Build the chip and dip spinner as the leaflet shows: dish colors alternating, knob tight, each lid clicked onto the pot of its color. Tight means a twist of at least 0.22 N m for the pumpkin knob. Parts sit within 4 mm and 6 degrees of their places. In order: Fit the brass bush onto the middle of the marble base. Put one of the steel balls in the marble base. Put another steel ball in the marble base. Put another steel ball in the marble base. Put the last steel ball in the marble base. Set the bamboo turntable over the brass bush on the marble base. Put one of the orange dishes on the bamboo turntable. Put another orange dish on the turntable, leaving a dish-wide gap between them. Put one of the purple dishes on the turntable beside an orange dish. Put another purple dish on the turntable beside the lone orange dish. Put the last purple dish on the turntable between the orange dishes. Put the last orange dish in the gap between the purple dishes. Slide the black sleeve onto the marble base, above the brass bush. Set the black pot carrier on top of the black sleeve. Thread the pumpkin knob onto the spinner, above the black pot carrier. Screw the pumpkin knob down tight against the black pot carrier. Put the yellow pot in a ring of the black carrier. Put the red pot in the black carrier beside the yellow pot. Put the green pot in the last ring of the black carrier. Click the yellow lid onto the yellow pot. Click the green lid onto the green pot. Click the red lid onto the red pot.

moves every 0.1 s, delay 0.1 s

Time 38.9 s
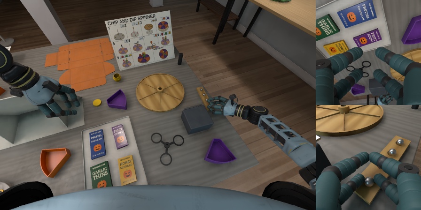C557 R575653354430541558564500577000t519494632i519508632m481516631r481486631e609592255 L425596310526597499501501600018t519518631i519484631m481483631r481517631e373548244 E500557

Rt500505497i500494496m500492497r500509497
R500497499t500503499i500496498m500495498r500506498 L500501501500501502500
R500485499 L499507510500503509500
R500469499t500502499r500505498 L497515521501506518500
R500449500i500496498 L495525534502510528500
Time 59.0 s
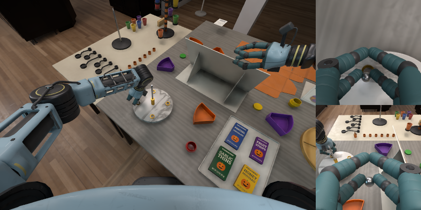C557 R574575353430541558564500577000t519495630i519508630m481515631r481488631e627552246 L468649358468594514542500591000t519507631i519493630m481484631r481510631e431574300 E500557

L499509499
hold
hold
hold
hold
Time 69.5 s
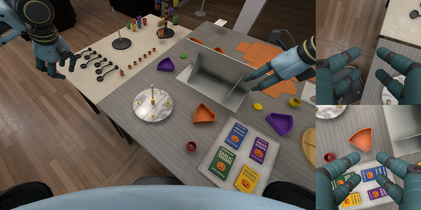C557 R579578325480594528582500558021t519482631i519518631m481519631r481481631e627549246 L418578338469594514542500591021t519519631i519482631m481481631r481519631e384542275 E500557

hold
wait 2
B500499499
B500497494
B501495488
B502492481
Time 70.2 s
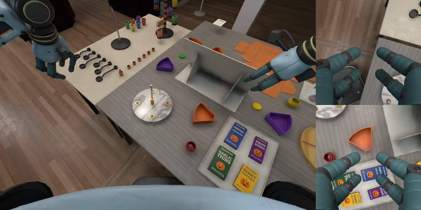C557 R579578325481594528582500558021t519482631i519518631m481519631r481481631e628549247 L418578338469594514542500591021t519519631i519482631m481481631r481519631e384542275 E500557

B502488474
B502485468
B502482462
B503479456
B503476449
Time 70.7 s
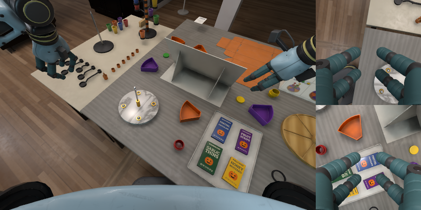C557 R579578325480594528582500558021t519482631i519518631m481519631r481481631e626549248 L418578338469594514542500591021t519519631i519482631m481481631r481519631e383542273 E500557

B503474444
B503472439
B504470434
B504468430
B503466426
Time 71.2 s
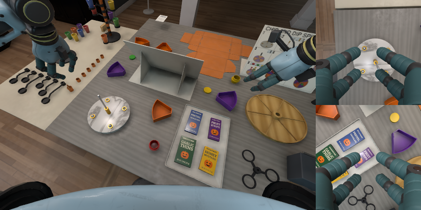C557 R579578325480594528582500558021t519482631i519518631m481519631r481481631e625549249 L418578338469594514542500591021t519519631i519482631m481481631r481519631e382542272 E500557

B503464422
B504462418
B504461416
B504460414
B504459412
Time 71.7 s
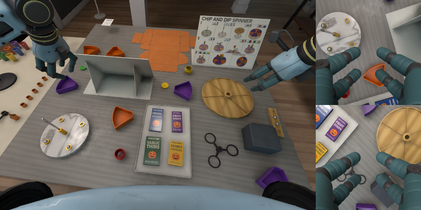C557 R579578325480594528582500558021t519482631i519518631m481519631r481481631e625548249 L418578338469594514542501591021t519519631i519482631m481481631r481519631e381542271 E500557

B504458411
B504458410
B504458410
B503458410
B503458411
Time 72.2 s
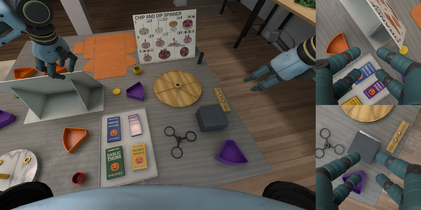C557 R579578325480594528582500558021t519482631i519518631m481519631r481481631e624548249 L418578338469594514542501591021t519519631i519482631m481481631r481519631e380542271 E500557

B504459412
B504460413
B503462416
B503463419
B504464422
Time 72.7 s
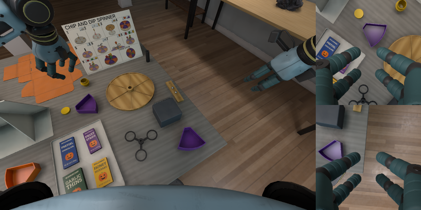C557 R579578325480594528582500558021t519482631i519518631m481519631r481481631e624548249 L418578338469594514542501591021t519519631i519482631m481481631r481519631e381542271 E500557

B504465426
B504467430
B503470434
B503472439
B503474445
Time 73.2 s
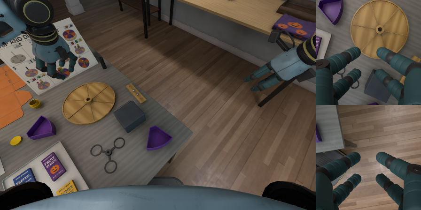C557 R579578325480594528582500558021t519482631i519518631m481519631r481481631e625548248 L418578338469594514542501591021t519519631i519482631m481481631r481519631e381542272 E500557

B503477450
B503480456
B502483462
B502485468
B502488474
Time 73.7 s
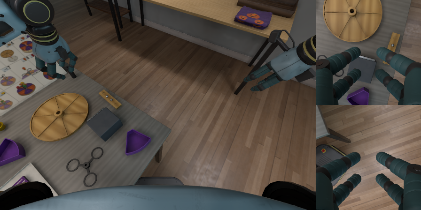C557 R579578325480594528582500558021t519482631i519518631m481519631r481481631e626549247 L418578338469594514542501591021t519519631i519482631m481481631r481519631e383542274 E500557

B502491481
B501495488
hold
hold
hold
